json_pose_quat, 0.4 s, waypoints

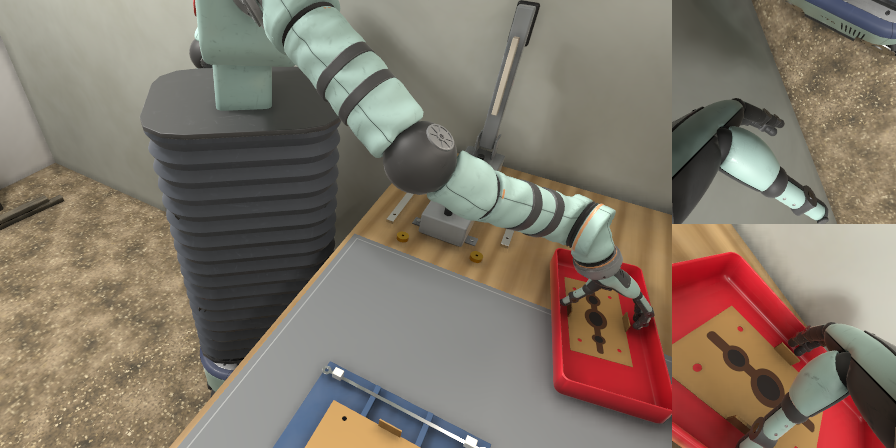R 545 -508 783, 0 2 -100, 88 -48 -1, 81, tips 13 -19 100, 18 97 100, 3 95 102. L -102 383 500, -68 30 -67, -70 -1 71, 81, tips 13 10 103, 18 -89 104, 3 -89 105. Base. Camera -2 -906 1366, 15 75 -64, 98 -17 3
{"right": {"position": [0.545, -0.508, 0.783], "rotation": [0.010, -0.859, -0.512, -0.004], "gripper": 0.081, "thumb": [0.013, -0.019, 0.100], "index": [0.018, 0.097, 0.100], "middle": [0.003, 0.095, 0.102]}, "left": {"position": [-0.102, 0.383, 0.500], "rotation": [0.171, 0.604, -0.684, -0.371], "gripper": 0.081, "thumb": [0.013, 0.010, 0.103], "index": [0.018, -0.089, 0.104], "middle": [0.003, -0.089, 0.105]}, "base": [0.000, 0.000, 0.000]}

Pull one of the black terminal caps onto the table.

{"right": {"position": [0.545, -0.507, 0.788], "thumb": [0.013, -0.017, 0.099], "index": [0.018, 0.095, 0.101]}}
